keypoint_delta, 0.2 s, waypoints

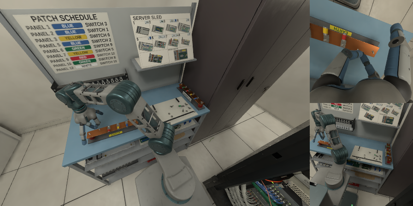R -379 557 355, 1 100 0, -100 1 8, 0, tips 0 -8 157, 105 0 153, 0 8 158, -104 0 152. Base. Camera 675, 0 70 71, 100 0 0

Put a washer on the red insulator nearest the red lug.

R455510483499500499499500499t500505498i500500500m500492496r500500500 B500500500
